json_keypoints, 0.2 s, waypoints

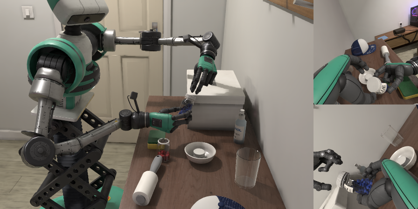R 500 -148 125, 74 68 2, 68 -74 -3, 40, tips 14 19 124, 24 75 126, 6 75 125, -10 43 56, -22 42 51. L 537 -118 209, -34 -27 -90, -13 96 -24, 56, tips 15 -11 124, 24 -83 126, 6 -82 126, -10 -40 66, -22 -39 59. Camera 487 -1212 639, -8 91 -41, 100 8 -1
{"right": {"points": [412.0, -228.7, 122.4, 480.0, -125.3, 126.0, 520.9, -169.8, 124.0], "thumb": [14.1, 19.2, 124.4], "index": [23.8, 74.7, 125.9], "middle": [5.7, 74.7, 125.4], "ring": [-9.8, 42.6, 55.8], "little": [-21.7, 41.6, 50.7]}, "left": {"points": [578.4, -85.5, 317.4, 532.4, -81.6, 200.2, 542.0, -154.8, 218.7], "thumb": [15.1, -11.2, 124.4], "index": [24.2, -82.5, 125.8], "middle": [6.5, -82.0, 125.6], "ring": [-10.1, -40.1, 66.2], "little": [-21.8, -39.3, 59.5]}}

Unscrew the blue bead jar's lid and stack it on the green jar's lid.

{"right": {"points": [412.0, -228.8, 122.4, 485.0, -130.9, 125.8, 515.8, -164.5, 124.3], "thumb": [15.9, 41.1, 119.5], "index": [22.7, 62.8, 123.9], "middle": [5.5, 64.8, 122.6], "ring": [-10.0, 42.4, 55.9], "little": [-20.9, 40.8, 51.3]}, "left": {"points": [568.7, -80.6, 302.4, 529.2, -86.6, 184.1, 531.2, -151.6, 206.8], "thumb": [15.1, -15.2, 124.4], "index": [23.2, -80.6, 125.8], "middle": [6.5, -79.6, 125.6], "ring": [-10.2, -40.1, 65.7], "little": [-21.6, -39.4, 59.5]}}
